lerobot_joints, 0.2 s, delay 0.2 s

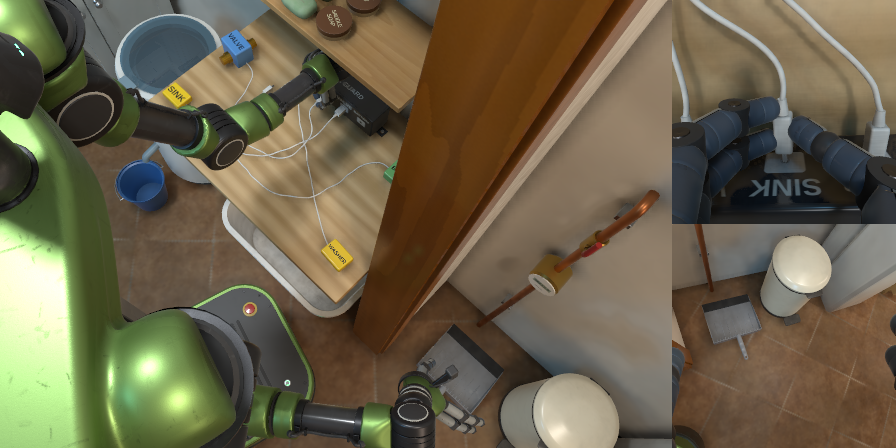R joints 37 -15 119 37 -95 41, 438 -381 142, 59 -26 -76, 0 -95 32, 126, tips 0 -75 146, 12 74 147, -12 74 147. L joints 14 23 64 -40 -85 -92, 571 413 46, -1 -1 -100, -15 99 0, 5, tips 0 11 144, 12 -11 146, -12 -11 146. Torso joints 677. Base. Camera 180 -324 1271, 19 31 -93, 87 -49 2
{"right_j1.pos": 37.1, "right_j2.pos": -14.9, "right_j3.pos": 119.4, "right_j4.pos": 37.3, "right_j5.pos": -94.9, "right_j6.pos": 41.1, "right_grip.pos": 100, "right_thumb_x.pos": 0.0, "right_thumb_y.pos": -74.9, "right_thumb_z.pos": 145.6, "right_index_x.pos": 11.5, "right_index_y.pos": 73.6, "right_index_z.pos": 146.7, "right_middle_x.pos": -11.5, "right_middle_y.pos": 73.6, "right_middle_z.pos": 146.7, "left_j1.pos": 13.8, "left_j2.pos": 22.6, "left_j3.pos": 64.1, "left_j4.pos": -39.8, "left_j5.pos": -84.9, "left_j6.pos": -92.1, "left_grip.pos": 4, "left_thumb_x.pos": 0.0, "left_thumb_y.pos": 11.2, "left_thumb_z.pos": 144.2, "left_index_x.pos": 11.5, "left_index_y.pos": -11.1, "left_index_z.pos": 146.4, "left_middle_x.pos": -11.5, "left_middle_y.pos": -10.6, "left_middle_z.pos": 146.1, "t1.pos": 676.7, "forward.pos": 0.0, "left.pos": 0.0, "turn_left.pos": 0.0}

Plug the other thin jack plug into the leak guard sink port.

{"right_j1.pos": 36.9, "right_j2.pos": -14.8, "right_j3.pos": 119.2, "right_j4.pos": 37.2, "right_j5.pos": -94.8, "right_j6.pos": 41.3, "right_grip.pos": 100, "right_thumb_x.pos": 0.0, "right_thumb_y.pos": -74.8, "right_thumb_z.pos": 145.6, "right_index_x.pos": 11.5, "right_index_y.pos": 73.6, "right_index_z.pos": 146.8, "right_middle_x.pos": -11.5, "right_middle_y.pos": 73.6, "right_middle_z.pos": 146.8, "left_j1.pos": 13.8, "left_j2.pos": 25.9, "left_j3.pos": 59.1, "left_j4.pos": -40.0, "left_j5.pos": -83.4, "left_j6.pos": -90.9, "left_grip.pos": 0, "left_thumb_x.pos": 0.0, "left_thumb_y.pos": -6.9, "left_thumb_z.pos": 135.2, "left_index_x.pos": 11.5, "left_index_y.pos": 6.0, "left_index_z.pos": 139.1, "left_middle_x.pos": -11.5, "left_middle_y.pos": 5.5, "left_middle_z.pos": 138.9, "t1.pos": 676.6, "forward.pos": 0.0, "left.pos": -0.1, "turn_left.pos": 0.0}
